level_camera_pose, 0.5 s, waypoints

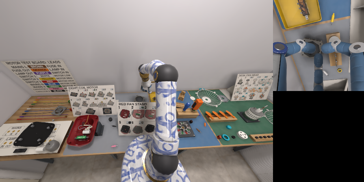R 109 609 601, 23 97 3, -60 17 -78, 14, tips 0 -15 133, 13 7 132, -13 7 133. Base. Head -15 45. Camera 1612, 0 71 71, 100 0 0
R527652400523597503440517422014t500500500i500500500m500500500 B500500500 E500500

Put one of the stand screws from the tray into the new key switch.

R543682412528596504463515408014 E501500
